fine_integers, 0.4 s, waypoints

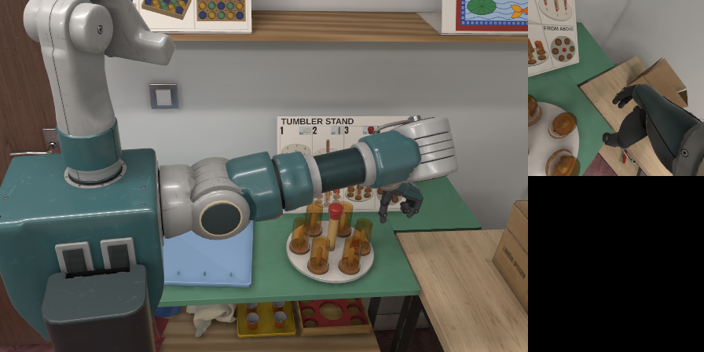R 367 -664 1081, -3 0 -100, 23 -97 0, 61, tips 15 8 124, 24 85 125, 6 85 125, -10 40 66, -21 39 60. Base. Camera -535 -111 1867, 81 -18 -56, -19 -98 4
36742,-66417,108138,-31189,-3702,426,6126,1493,843,12444,2407,8481,12525,612,8459,12547,-970,3978,6641,-2114,3878,5984,0,0,0

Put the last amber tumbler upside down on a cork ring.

36317,-67532,107747,-31213,-3541,440,6142,1510,824,12440,2406,8499,12525,610,8431,12550,-974,4029,6581,-2083,3862,5989,8,-5,-1
